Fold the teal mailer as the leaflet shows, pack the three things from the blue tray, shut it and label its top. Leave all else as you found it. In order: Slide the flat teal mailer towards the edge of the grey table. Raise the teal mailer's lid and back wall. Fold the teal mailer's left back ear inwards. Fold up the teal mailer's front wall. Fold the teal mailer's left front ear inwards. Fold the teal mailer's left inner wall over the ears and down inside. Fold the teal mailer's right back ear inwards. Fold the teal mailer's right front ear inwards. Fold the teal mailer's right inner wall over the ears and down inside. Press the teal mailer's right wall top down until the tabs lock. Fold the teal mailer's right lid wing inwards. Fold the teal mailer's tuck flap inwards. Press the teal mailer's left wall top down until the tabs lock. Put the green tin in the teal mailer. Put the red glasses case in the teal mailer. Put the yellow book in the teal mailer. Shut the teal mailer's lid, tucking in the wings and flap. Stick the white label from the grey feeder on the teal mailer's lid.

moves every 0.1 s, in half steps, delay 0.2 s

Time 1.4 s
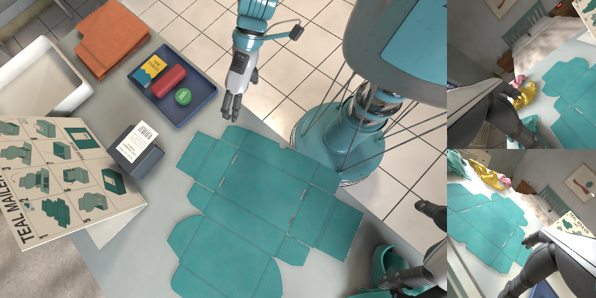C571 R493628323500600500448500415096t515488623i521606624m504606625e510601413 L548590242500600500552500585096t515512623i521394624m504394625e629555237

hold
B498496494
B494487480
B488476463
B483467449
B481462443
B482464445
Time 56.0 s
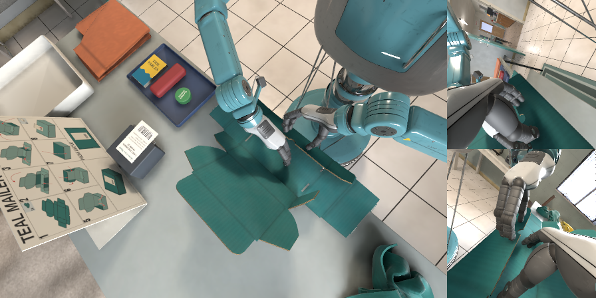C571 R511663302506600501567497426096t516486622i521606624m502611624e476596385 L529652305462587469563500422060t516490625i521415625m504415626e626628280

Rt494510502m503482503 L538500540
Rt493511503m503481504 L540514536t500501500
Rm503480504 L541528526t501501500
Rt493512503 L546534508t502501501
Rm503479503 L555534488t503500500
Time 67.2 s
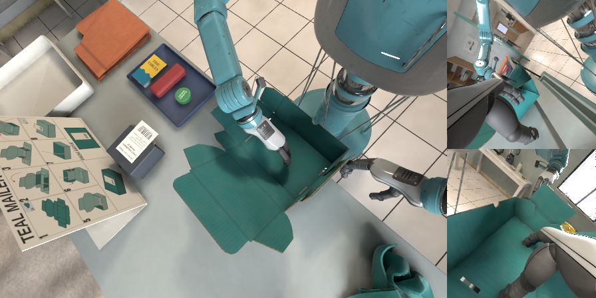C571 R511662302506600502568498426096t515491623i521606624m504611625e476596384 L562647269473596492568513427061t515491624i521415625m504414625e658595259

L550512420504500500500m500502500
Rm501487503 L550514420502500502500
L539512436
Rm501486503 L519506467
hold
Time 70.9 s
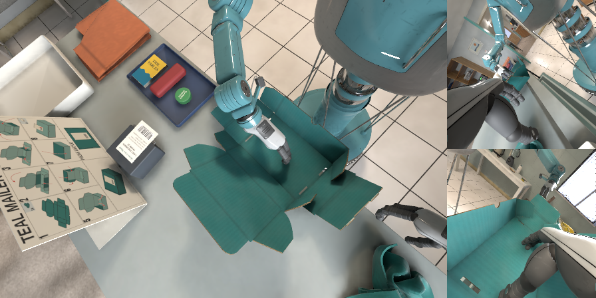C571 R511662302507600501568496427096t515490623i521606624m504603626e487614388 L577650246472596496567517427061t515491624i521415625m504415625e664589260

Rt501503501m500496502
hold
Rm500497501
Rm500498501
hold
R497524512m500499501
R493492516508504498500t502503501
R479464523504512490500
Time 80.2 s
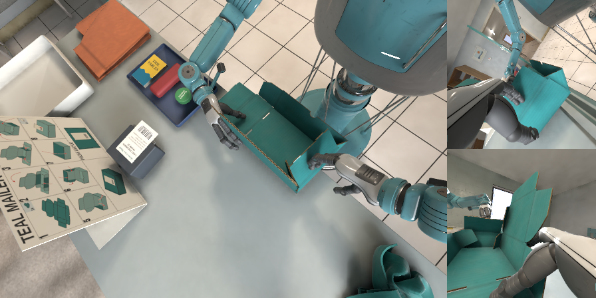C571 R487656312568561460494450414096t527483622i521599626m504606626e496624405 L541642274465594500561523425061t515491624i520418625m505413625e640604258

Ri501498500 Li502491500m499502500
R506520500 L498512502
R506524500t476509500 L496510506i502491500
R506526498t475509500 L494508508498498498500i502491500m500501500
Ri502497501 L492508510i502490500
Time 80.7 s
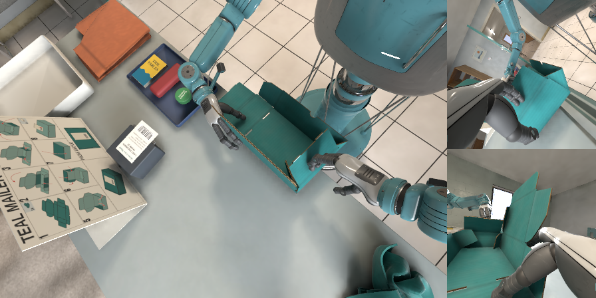C571 R487656312569561460494450413096t526486623i520598626m504606626e496624405 L541642274465594500562523425060t515491624i521417625m504415625e640604258

Rt475509501 L492508510i502489500
L494506506500500498500i502488500
Rt477508501
Rt478507501 Li501488499
Rt476507501 L498506502
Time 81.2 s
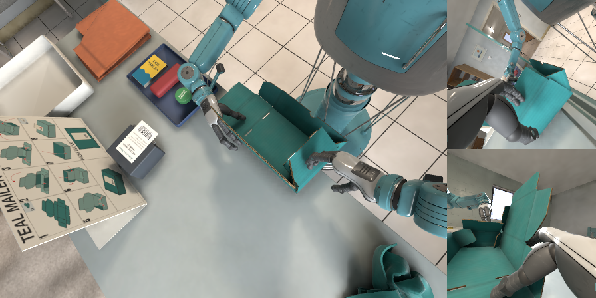C571 R487657312569561461494450413096t528487623i521599626m504606626e496624404 L540642275466594499563522425060t515491624i522417626m504416626e639605258

Rt475507501
Rt474507500 Li500493500
Rt472507500
R510522500t471507500i500497501 Li500496500
Li500497500
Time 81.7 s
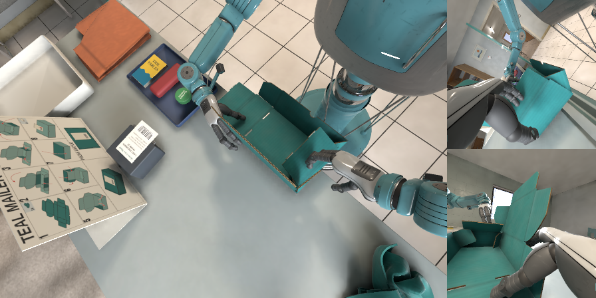C571 R487657312569561461495450413096t528487623i521598626m504606626e496624404 L540642276466594499563522425063t515491624i522411625m504416626e639605258

Rt471508499 Li500498500
Rt469508499i501497500 Li500498500
Rt468508499 Li500499500
Rt469508499i501499500 L500506496
Rt469508498 L504506492i500500499
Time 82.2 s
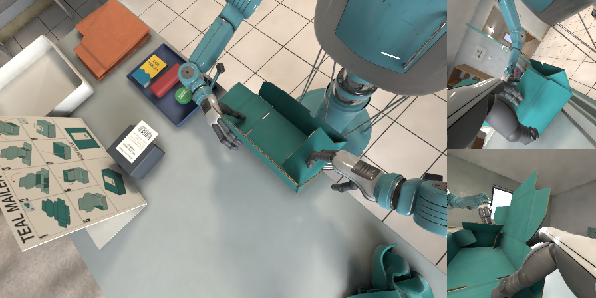C571 R487657312569561461494451413096t526487623i520598626m504606626e496624404 L540642276466594499562522425062t515491624i521412626m504416626e639605258

R508524498488498505500t465508498i501498501 L509508486
R510524498488494505500t465508497i501496501 L511508484i500501500
R510524496488488505500t464508497i501497501 L511508484i500502500
R512524497488486505500t464507496 L507508488i500503501
R512524497488484505500t463507496 Li500503500
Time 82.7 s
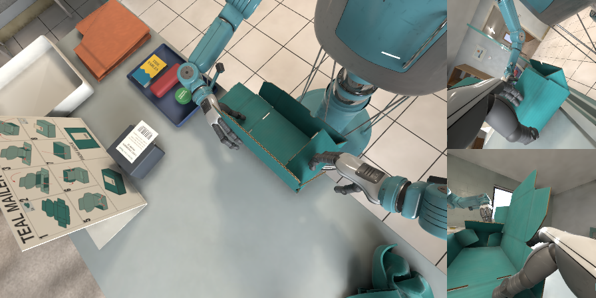C571 R487657313570561463496451413096t525488623i520598626m504606626e495624404 L541642274465594499562522425062t515491624i521412625m504416626e641604258

R514524497488482505500t463505495i502497500 Li500502501
R514524497488484505500t464504495i503497501 Li501502500
R512524499488488505500t464502495i504497501
Rt465501494
Rt464500494i505496501 Li500499500
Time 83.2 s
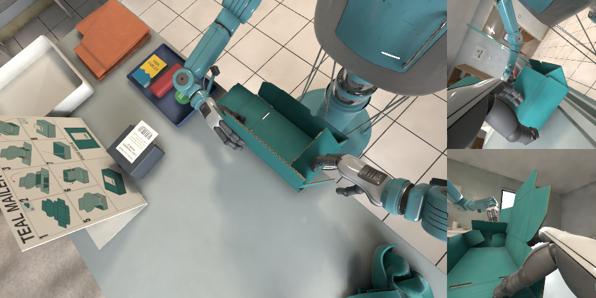C571 R488657312574560470505451413096t525491624i519600626m504606626e493622397 L542642273466594499562522425060t515491624i521417625m504416626e642604258

Rt464499494
Rt463499493i505496501
Rt463499493 Li500498501
Rt463498493i505496501
Rt465497493
Rt465497493i505496501 Li500497500
Rt465496492i505496501
Ri505495501
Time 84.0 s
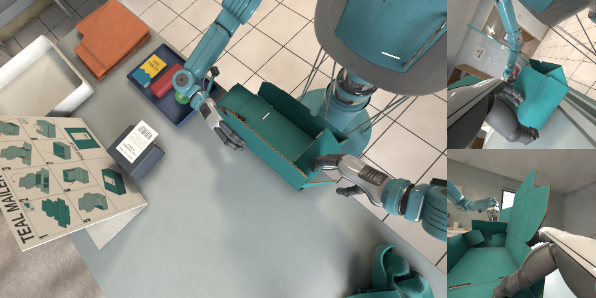C571 R488657312574560470505451413096t525490624i520598626m504606626e493622396 L542642273466594499562522425060t515491624i521417626m504416626e642604258

Rt465496492 Li500497500
Rt464496492i505495501
Rt464495492i505494502 Li500496500
Rt465495492
Rt466495492
Rt467494493i504495501
Li499496499
Rt468494493i504496501
Rt469493493i504497500
Rt470493493
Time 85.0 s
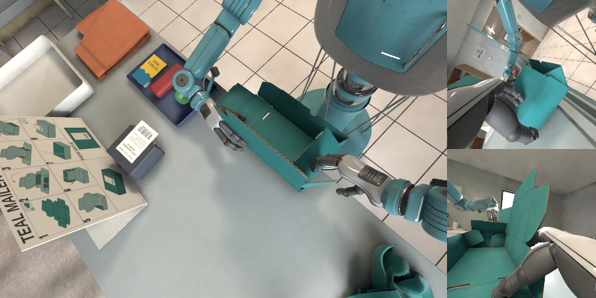C571 R488657311574560470505450413096t526489623i521597626m504606626e493622396 L542642273466594499562522425060t515491624i521416625m504416626e642604258

Rt471493493i504498500
hold
Ri504497501 Li500496501
Rt472492494
Rt473492494i504495502 L500504502500496500500
Rt474491494 L502504508500492500500
Rt475491494i504495501 L502506510
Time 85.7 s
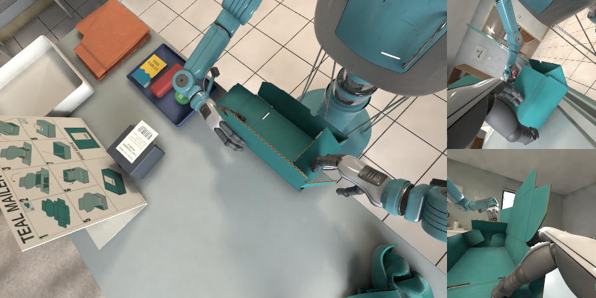C571 R488657311574560470506450414096t527489623i521598626m504606626e493622396 L542642273466594499562522425060t515491624i521416625m504416626e642604258

Rt475491494i503495501 L498508510
Rt476491494i503496500 L496512510
Ri503497500 L496514508i501493500
Rt477491494 L496512506i502491500
Rt478491495i502495502
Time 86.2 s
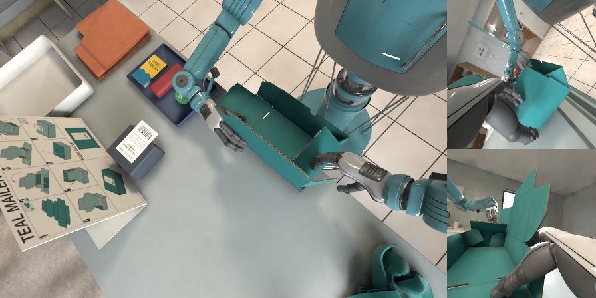C571 R488657311574560470506449414096t528488623i522597626m504606626e493621396 L542643275465594498565523427059t515491624i520419626m504416626e643604259

Ri502494502 L498510504i502490500
Rt479490495i502495501 Li502489499
Rt480490494i502497500
Rt481490495i502498500 Li501490499
Rt482490495 Li501491500
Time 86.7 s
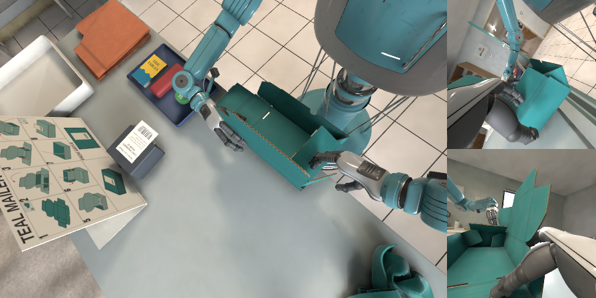C571 R488657311574560470507449414096t529487623i522597627m504606626e493621395 L542643276465594498565523427059t515491624i521418625m504416626e643604259

hold
Rt483489495i501498501
hold
Ri501497501 Li501494500
Rt483488494i501497500 Li501495500
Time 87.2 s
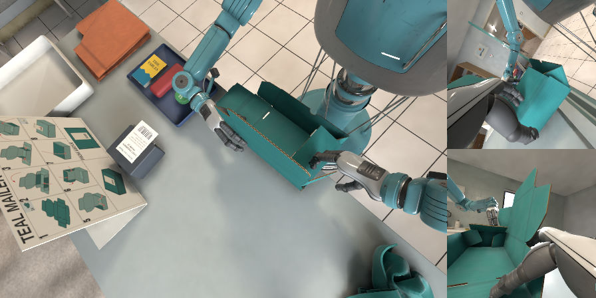C571 R488657311574561470507449414096t530488623i522597626m504606626e493621395 L542643276465594499565523427061t515491624i522413625m504416626e643605259

Ri501498500
Rt482487494 Li500497500
Ri501497501 Li500498500
Rt481487494 L500510500
Rt480487494 L502512498i500499500
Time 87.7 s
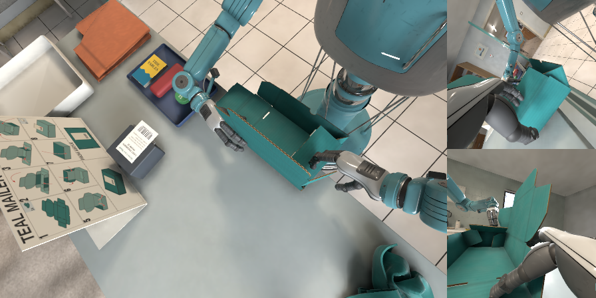C571 R489657311574561470507448415096t530488623i521597626m504606626e493621395 L542643276465594499565523427062t515491624i522412625m504416626e643605259

Ri501498500 L506512494
Rt479487494i501499500 L506512492i501500500
Li501502500
Rt478487494i501498501 Li501504500
Rt476487493 Li501505501
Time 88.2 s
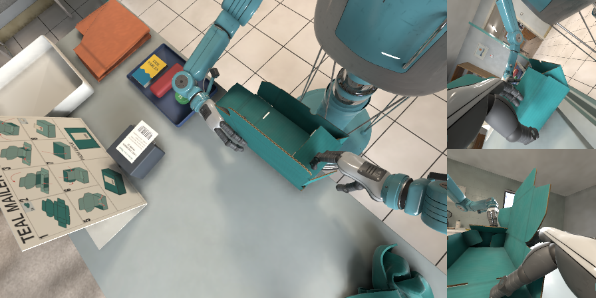C571 R489657311574561470508449415096t529487623i521597626m504606626e493621395 L543644275465594499565523427063t515491624i521410625m504416626e644604259

Rt474488493i501498500 Li501506501
Rt475487493i501499500 Li501507501
Rt472488493i502500500 Li501508500
Rt471488492 L502510496i501509500
Rt473488493i502499501 L504512494
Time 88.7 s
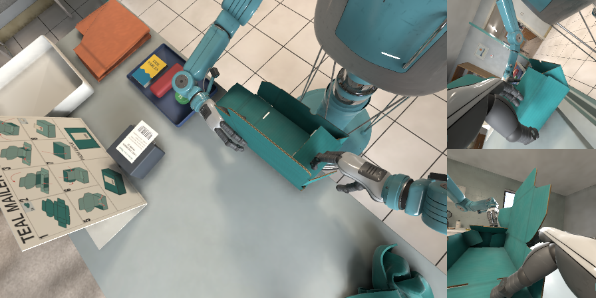C571 R489656311574561470507449414096t528487623i520597626m504606626e493621395 L543644275465594499565524427063t515491624i521411625m504416626e644604259

R506522506494498504500t472488492i502499500 L506512492i501506500
R492504502510502504500t471488492i502499500
R474486501526506509500t470489492i502499500 Li500505500
R443482518523516519500t473492492i502503499
R420486541513526529500t484497495i501508498e471478571
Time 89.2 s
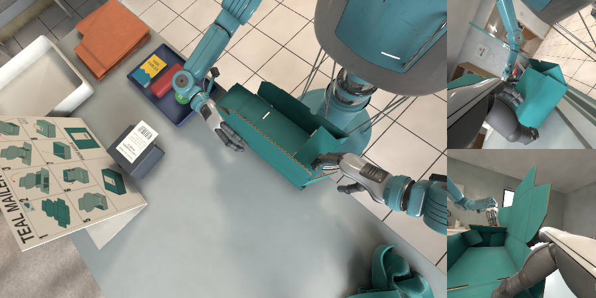C571 R489656311573562473507454412096t522485622i521597627m504606626e493621396 L543644275465594499565524428060t515491624i521417625m504416626e644604259

R409484562514532537500t508507505i499511497e472470599 Li500503500
R417478576518530539500t517510508i499510497
R467456573511498530500t517509507 Li500502501
R525438563501462518500 Li500501501
R562430553496440510500
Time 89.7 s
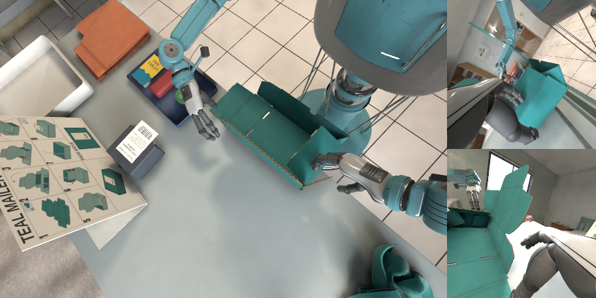C571 R469652323548584474495473404096t505482620i522604625m504606626e485614416 L543644275465594499565524427059t515491624i521418625m504416626e644604259

R572430547494432508500t502501501 Li500501500
R576434541492430508500 Li500501500
R577442535488432507500
R575466517480436509500
R574492499471440513500 Li500501500
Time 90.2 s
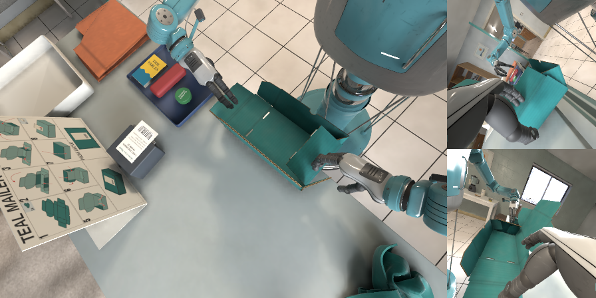C571 R482635338544589493543472414096t515488623i522606624m504606626e481606422 L543644275465594499565524427060t515491624i521417626m504416626e644604259

R571506487467442515500
R569510483465442514500 Li501500500
R569512483465444514500
R569512483465446516500e510516462
R569514483465446516500e510514462 Li500501500
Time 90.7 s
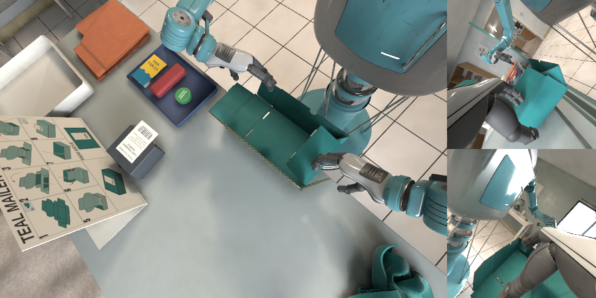C571 R500632338536593492583465457096t515488623i522606624m504606626e482610414 L543644275465594499565523427060t515491624i521416626m504416626e644604259

R567514485465444514500
R567512485463444514500
R565516485465446514500
R557538484469454515500
R543562484475464511500
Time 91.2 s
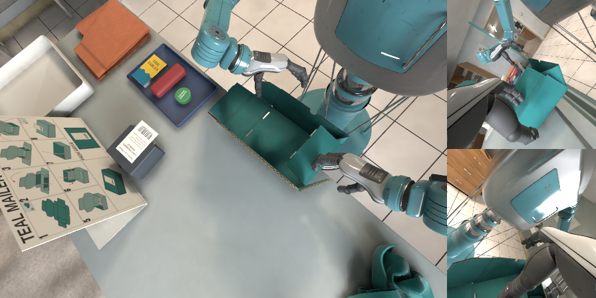C571 R518635333529593478595474515096t515488623i522606624m504606626e485614404 L543644275465594499565523427060t515491624i521416625m504416626e644604259

R519590485486478505500
R495606484494492502500
R475582475
R465548466
R475534475
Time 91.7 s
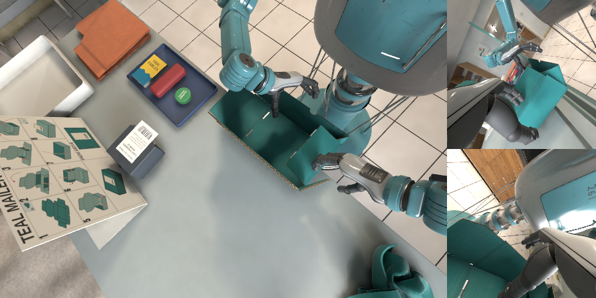C571 R526653328529590469589487544096t515488623i522606624m504606626e491620398 L543644275465594499565523427060t515491624i521416625m504416626e644604259

R490538492
R498528500i499499500
hold
Rt508503502
Rt510505503
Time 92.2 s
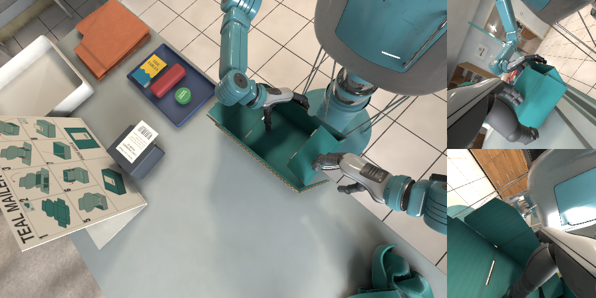C571 R522662324527590467589489544096t508485621i521606624m504606626e492620395 L543644275465594499565523427060t515491624i520416625m504416626e644604259

Rt512506503i500504499
R500512496508506490500t513506503i500505498
R500508490511518482500t515507503i501506498
R503506488513528477500t516507503 L500510496i501501500
R503506488515532475500t516507503i501505498
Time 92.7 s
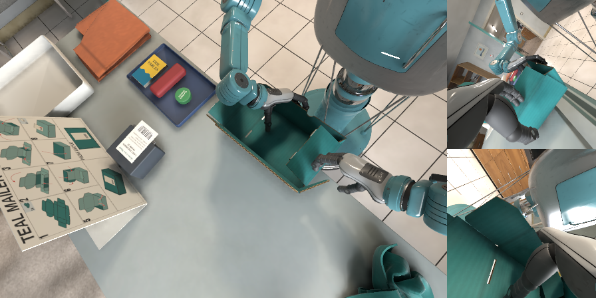C571 R522662324527590466590490543096t508485621i521603625m504606626e493621395 L543644275465594499565523427060t515491624i521416625m504416626e644604259

R503508486515534477500t518507503 L500510494
R503512486513538481500t519507503 L502510494
R502514490513534485500t520507503i500501500 L502510494
R502514494513524487500t522507503 L502510494
R502514498511514486500i499501500
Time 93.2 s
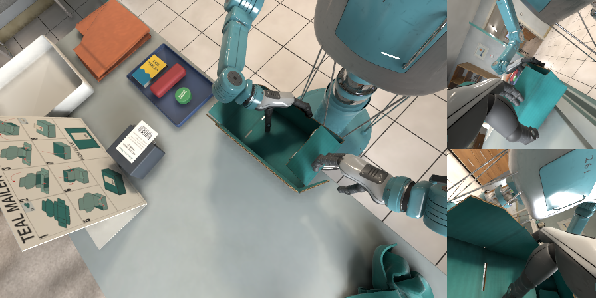C571 R523660319528588463596476516096t508487622i522607624m504606626e495623399 L543644274465594499565524427061t515491624i521415625m504416626e644604259

Rt524506502 L500510494
Rt525506502i499499500 L500510494
Li501502501
Rt525506501i499500500m498499500
Rt525506501
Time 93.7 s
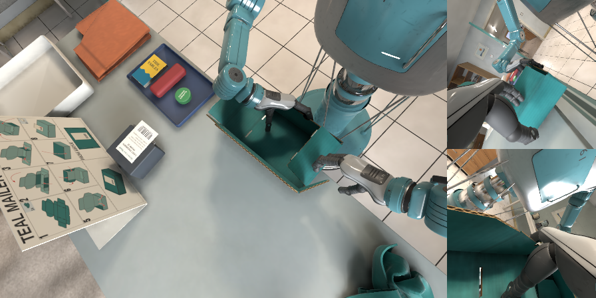C571 R523659318526589462596473505096t511488623i521606624m505607625e496624400 L544644274465594499564524427061t515491624i521415625m504416626e645604259

R500520504t525506501i500503499
R500520504507508484500t525506501m498499500
R498518502507510480500 L498510498496498496500i500502500
Rm497498500 L494506506496496496500
Rt523505501i500499501 L489502512498494498500
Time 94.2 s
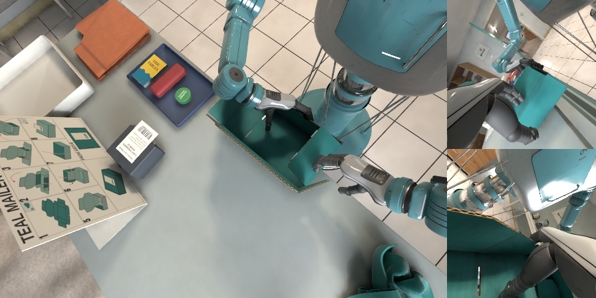C571 R523659317526589462596473504096t514488623i521607624m505607625e496624400 L544644274465594499564524427060t515491624i522416626m504416626e645604259

Rt525505500 L485504515
Rm497497500 L483508515502498500500i500496500
L485512513i500492500
Rt525505500 L489516512i500488501
R502522506507506486500m496497500 L494516508i501485501
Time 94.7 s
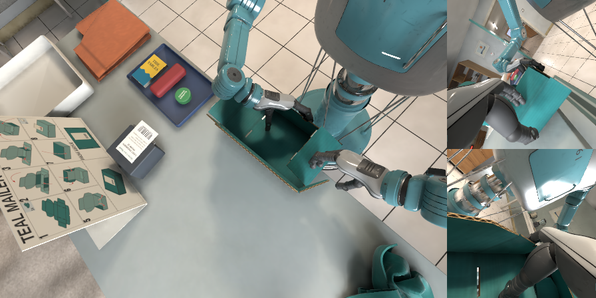C571 R522658317528588462596471503096t514488623i521605624m505607625e496624400 L542643277465594498567524429055t515491624i521425625m504416626e643605259

Li501483501
R500522506 Li502481501
Rm496497501 Li502484500
Li502490499
Rt525506500 Li501496499
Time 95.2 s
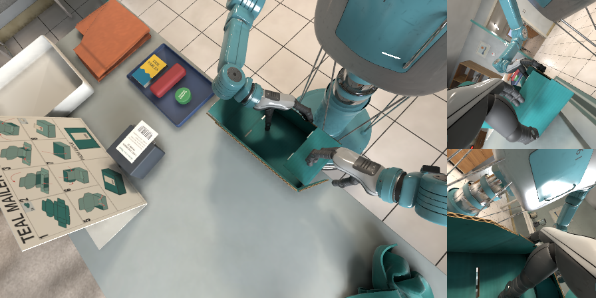C571 R522658317528588462596471503096t514487623i521606624m504607625e496624400 L540644278464593499567524430061t515491624i521415625m504416626e642606260

Lt500497500i501497500m500502500
Rm498497500 L500510500502500494500t500494500i500506501m500505500
L502516502506502490500i500508501m500505500
L500520504504500490500t500496500i500507500m500505499e488500495
L498522504498500490500t500497500i500506500m501505500
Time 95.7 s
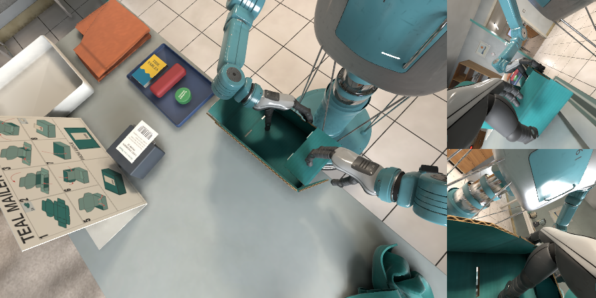C571 R522658317528588461596471503096t515488623i521606624m503606625e496624400 L540645278465594499567524430061t515489624i521407625m504418626e642606260

L496522508493498488500t500497500i500505500
L494526510491498486500t500497500i500506500m501504501
Rm498497501 L494532510491498486500t500497500i500506500m501503501
L494534510489498485500t500497500i500505500m501503502
Rm499497501 L494532506489498485500t500497500i500505500m500498501
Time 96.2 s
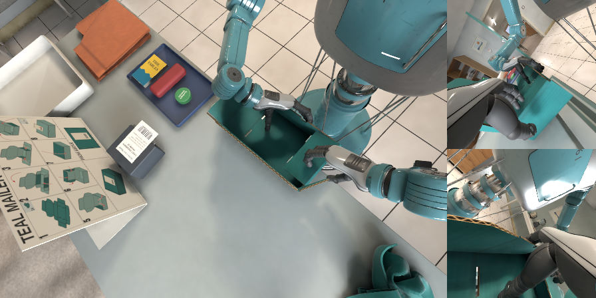C571 R522658317528588461596471503096t515488623i521606624m504606625e496624400 L539647280471596498569519430047t516483624i521416625m504425624e638607259

Rt524505500 L496536504489496483500t500497500i500505500
Rt523505500 L498540500491496486500t500497500i500500501
L502542496491496486500t499497500i501500500m501499501
Rt522505500 L508546492t499497500i501500500
Rm498497500 L510550490495498488500t500501500i501500500m501499501
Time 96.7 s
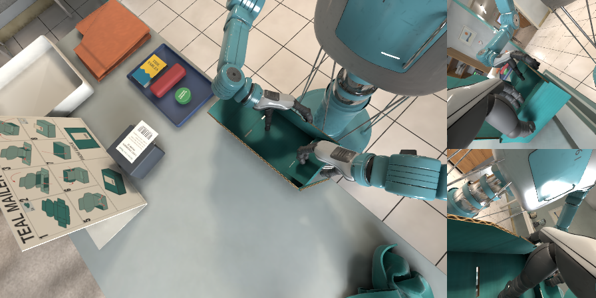C571 R522658317528588461596471503096t515488623i521606624m504606626e496624400 L537651283479597489572508431043t516479624i521420625m503422625e632609260

Rt522505501 L513552487495498488500t501495499i500506500m501503500
Rt522506501 L515550483
Rt521506501 L517550479493500488500
Rm499498500 L517554475
Rt522506501
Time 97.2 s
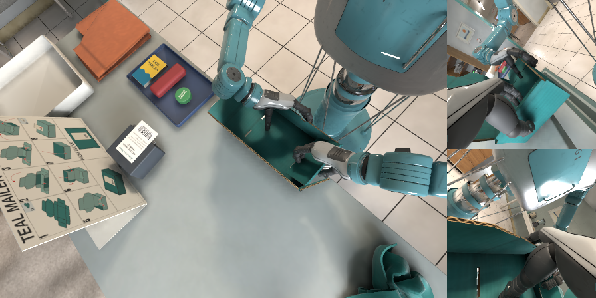C571 R522658317528588461596471502096t514488623i521606624m503606625e496624400 L536654283480597488573507432049t515478624i521414625m503414624e632610260

L517550477493500484500
Rt523506501
Rm500497500 L515548479
L515546481
Rt524506500
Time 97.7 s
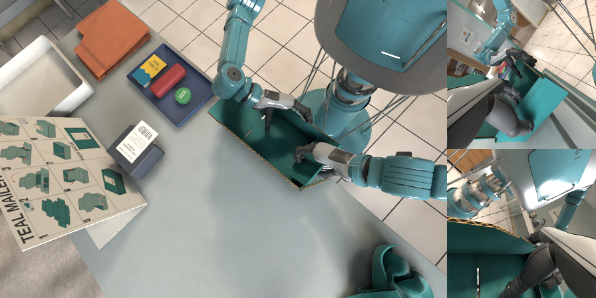C571 R522658317528588461596470502096t513488623i521606624m503606625e496624400 L537654283478597489572508431049t516476624i521411625m504412624e633610260

L515544481
hold
Rt523506501m499498501 L515542481
hold
Rt522506501 L515540481
Rt521505501
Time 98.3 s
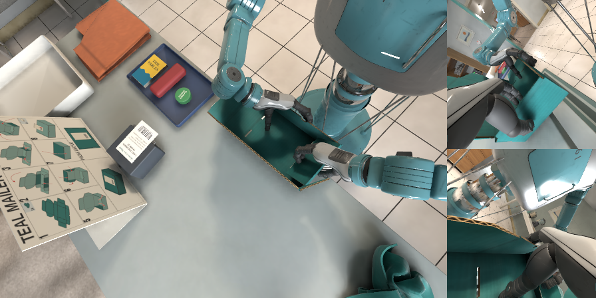C571 R522658317528588461596471502096t514488623i521606624m504606625e496624400 L537654283479597488572507431049t516476624i521411625m504412624e632610260

hold
Rt522505501m499497500
hold
Rt521505501 L513532485497498488500t500499500i500507501m500506501
L506510492502500496500t500499500i500501500m500501500
L504490496510502504500t500501500i500499500m500499500
Rt523505500 L508476490512504511500t500502500i500499500
